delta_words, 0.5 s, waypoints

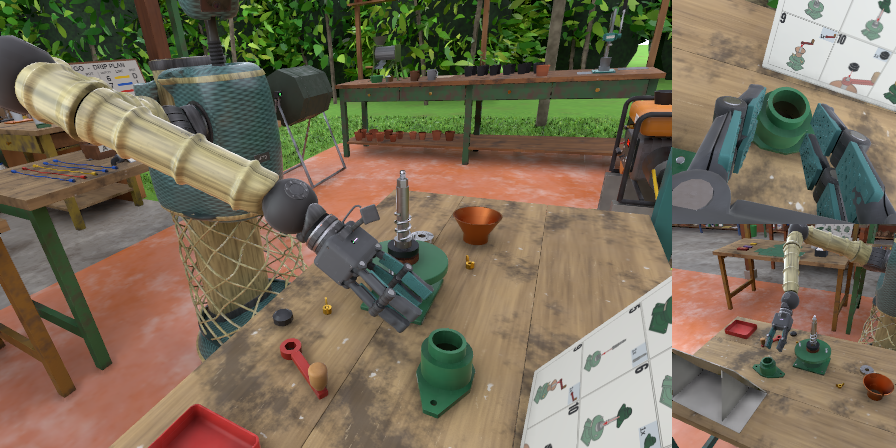R 79 345 460, 72 56 -40, -49 0 -87, 45. Base. Camera 453, -3 41 91, 100 8 0

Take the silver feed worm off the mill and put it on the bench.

R left 60 up 111 away 98 cw 1 tipleft 1 close 3 B500500500
